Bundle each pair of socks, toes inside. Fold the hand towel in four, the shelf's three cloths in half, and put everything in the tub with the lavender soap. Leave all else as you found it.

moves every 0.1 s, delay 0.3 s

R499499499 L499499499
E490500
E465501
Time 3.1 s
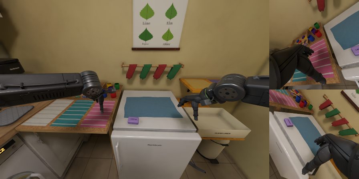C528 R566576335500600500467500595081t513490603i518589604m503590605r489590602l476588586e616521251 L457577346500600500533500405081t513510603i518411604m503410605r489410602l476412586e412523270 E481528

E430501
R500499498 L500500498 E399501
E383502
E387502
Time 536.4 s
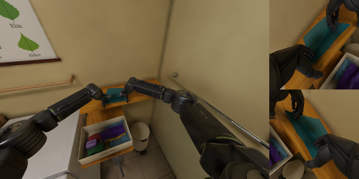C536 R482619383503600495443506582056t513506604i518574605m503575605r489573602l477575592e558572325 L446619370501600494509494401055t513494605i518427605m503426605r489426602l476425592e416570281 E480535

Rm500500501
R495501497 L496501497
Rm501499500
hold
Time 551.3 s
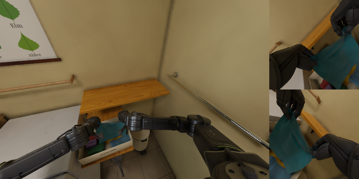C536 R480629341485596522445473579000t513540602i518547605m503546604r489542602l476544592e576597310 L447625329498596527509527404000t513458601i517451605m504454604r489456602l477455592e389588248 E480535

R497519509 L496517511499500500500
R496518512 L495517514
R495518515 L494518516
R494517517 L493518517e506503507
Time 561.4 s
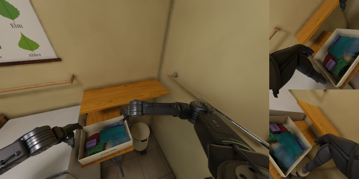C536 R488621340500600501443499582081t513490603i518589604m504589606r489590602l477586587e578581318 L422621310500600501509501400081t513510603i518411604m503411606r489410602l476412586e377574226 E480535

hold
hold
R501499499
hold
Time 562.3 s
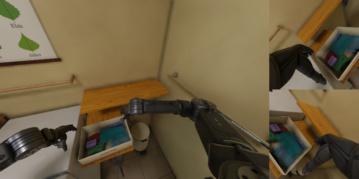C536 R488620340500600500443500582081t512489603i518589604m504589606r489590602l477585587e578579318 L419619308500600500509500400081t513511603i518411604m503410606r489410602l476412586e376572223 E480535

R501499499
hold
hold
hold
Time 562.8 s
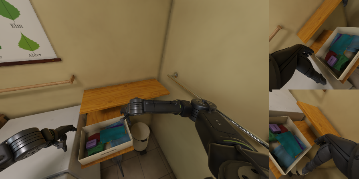C536 R488620340500600500443500582081t512490603i518589604m504589606r489590602l477585587e578579318 L419620308500600500509500400081t513511603i518411604m503410606r489410602l476412586e376572223 E480535

hold
hold
hold
hold
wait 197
done
